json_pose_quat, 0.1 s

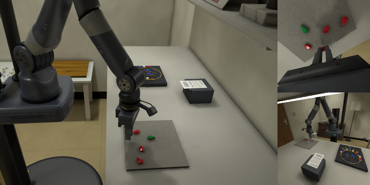R 404 -233 866, 0 0 -100, -36 -93 0, 14. Base. Camera 335 -870 1428, 13 85 -51, 99 -12 4
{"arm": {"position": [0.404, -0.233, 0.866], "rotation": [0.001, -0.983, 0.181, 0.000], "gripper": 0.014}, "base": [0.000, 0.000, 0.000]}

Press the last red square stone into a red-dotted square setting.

{"arm": {"position": [0.410, -0.216, 0.886], "rotation": [0.001, -0.985, 0.174, 0.000], "gripper": 0.000}}
